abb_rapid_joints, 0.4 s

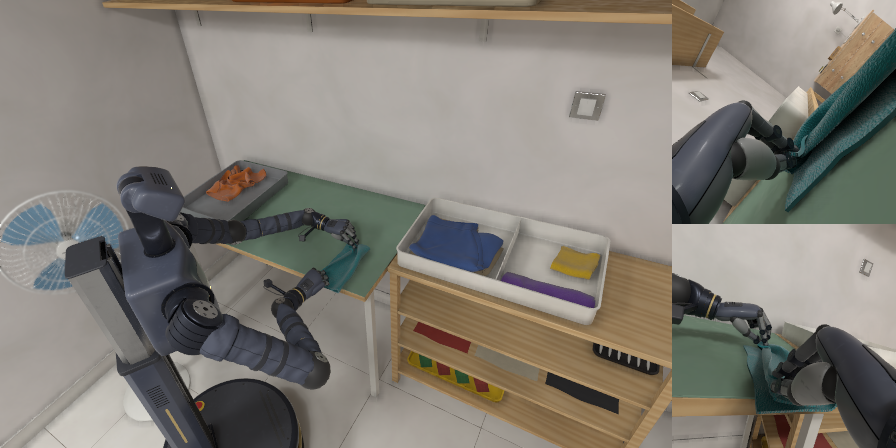R joints 47 21 -96 105 -43 -63 120, 497 95 796, 56 54 -63, 74 1 67, 0, tips 15 39 126, 20 53 126, 4 48 127, -13 47 122, -28 49 110. L joints 42 28 -31 51 124 -53 -106, 697 192 791, 51 -49 -71, -23 72 -66, 0, tips 15 -41 125, 24 -50 126, 6 -50 126, -10 -43 56, -22 -41 51. Torso joints 622. Base. Camera 137 -986 1880, 31 74 -60, 89 -45 -9
T_ROB_R: MoveAbsJ [47.0,21.4,-96.4,104.7,-42.8,-62.7,120.3], vmax, fine, tool0;
T_ROB_R: g_MoveTo 0.0;
T_ROB_R: Set_thumb [15.1,39.5,125.6];
T_ROB_R: Set_index [20.4,53.4,126.4];
T_ROB_R: Set_middle [3.9,48.5,126.5];
T_ROB_R: Set_ring [-12.7,46.9,121.8];
T_ROB_R: Set_little [-27.9,49.0,109.5];
T_ROB_L: MoveAbsJ [41.8,28.5,-31.2,51.1,123.5,-52.7,-105.8], vmax, fine, tool0;
T_ROB_L: g_MoveTo 0.0;
T_ROB_L: Set_thumb [14.7,-40.9,125.5];
T_ROB_L: Set_index [24.2,-50.2,125.7];
T_ROB_L: Set_middle [5.8,-50.4,126.1];
T_ROB_L: Set_ring [-10.1,-43.5,56.0];
T_ROB_L: Set_little [-21.9,-41.5,51.3];
Set_torso [622.3];
Set_base [0.0,0.0,0.0];

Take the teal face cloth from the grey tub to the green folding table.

T_ROB_R: MoveAbsJ [46.9,21.5,-96.6,104.7,-43.2,-62.3,120.5], vmax, fine, tool0;
T_ROB_R: g_MoveTo 2.9;
T_ROB_R: Set_thumb [15.2,35.0,124.1];
T_ROB_R: Set_index [21.0,60.0,125.9];
T_ROB_R: Set_middle [3.9,58.7,125.5];
T_ROB_R: Set_ring [-13.2,61.8,122.2];
T_ROB_R: Set_little [-29.0,63.9,110.0];
T_ROB_L: MoveAbsJ [42.0,28.4,-31.3,50.8,123.3,-52.7,-105.9], vmax, fine, tool0;
T_ROB_L: g_MoveTo 2.8;
T_ROB_L: Set_thumb [15.2,-34.9,123.9];
T_ROB_L: Set_index [24.2,-60.0,125.8];
T_ROB_L: Set_middle [6.3,-60.6,124.6];
T_ROB_L: Set_ring [-10.1,-41.3,61.1];
T_ROB_L: Set_little [-20.9,-39.5,56.4];
Set_base [-0.3,0.0,0.0];
